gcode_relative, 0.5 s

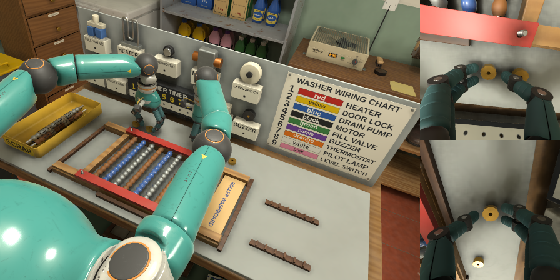R 671 -76 37, -1 0 -100, 100 0 -1, 35, tips 0 -26 145, 12 26 146, -12 26 146. L 637 109 39, 1 -1 -100, -8 100 -1, 36, tips 0 27 145, 12 -26 146, -12 -26 146. Base. Camera -93 -379 710, 73 25 -64, 41 -91 11

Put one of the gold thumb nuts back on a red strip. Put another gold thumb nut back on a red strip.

T1 G91 G1 X-0.1 Y-0.2 Z-7.9 A0.0 B0.0 C0.0 S18.6
T1 M100 (thumb) 0.0 10.0 0.1
T1 M100 (index) 0.0 -10.5 0.2
T1 M100 (middle) 0.0 -9.4 0.4
T2 G91 G1 X-0.3 Y0.1 Z-7.8 A0.0 B0.0 C0.0 S20.0
T2 M100 (thumb) 0.0 -8.3 -0.1
T2 M100 (index) 0.0 10.1 0.2
T2 M100 (middle) 0.0 11.1 0.2
